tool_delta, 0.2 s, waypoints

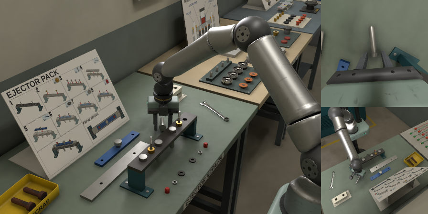R 18 775 1187, 0 100 3, 100 -1 2, 40. Camera 795, 1 50 86, 100 -1 0

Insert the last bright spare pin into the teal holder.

R500499500500500500460
